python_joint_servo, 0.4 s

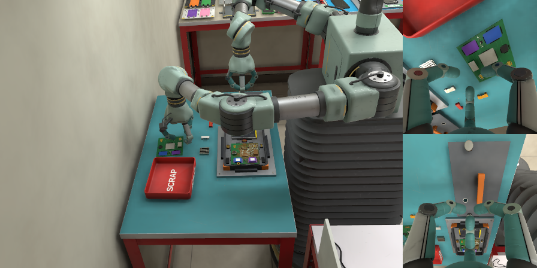R joints 108 34 -102 124 -107 96 88, 390 -123 95, 0 0 -100, -87 49 0, 17, tips 0 -16 133, 14 9 133, -14 9 132. L joints 89 14 -89 65 -127 110 20, 603 74 32, 0 0 -100, 100 7 0, 42, tips 0 30 133, 24 -14 132, -24 -14 132. Torso joints 254. Base. Camera 403 1055 825, 10 -78 -62, -99 -6 -9
right.servo_j([1.893, 0.592, -1.778, 2.171, -1.875, 1.682, 1.538])
right.gripper.move(0.017)
right.move_thumb(0.000, -0.016, 0.133)
right.move_index(0.014, 0.009, 0.133)
right.move_middle(-0.014, 0.009, 0.132)
left.servo_j([1.546, 0.239, -1.548, 1.143, -2.222, 1.913, 0.355])
left.gripper.move(0.042)
left.move_thumb(0.000, 0.030, 0.133)
left.move_index(0.024, -0.014, 0.132)
left.move_middle(-0.024, -0.014, 0.132)
torso.move(0.254)
base.move(0.000, 0.000, 0.000)

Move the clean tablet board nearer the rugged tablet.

right.move_index(0.015, 0.008, 0.133)
right.move_middle(-0.015, 0.009, 0.132)
left.servo_j([1.506, 0.243, -1.552, 1.125, -2.231, 1.871, 0.355])
left.gripper.move(0.034)
left.move_thumb(0.000, 0.025, 0.132)
left.move_index(0.020, -0.012, 0.131)
left.move_middle(-0.020, -0.012, 0.131)
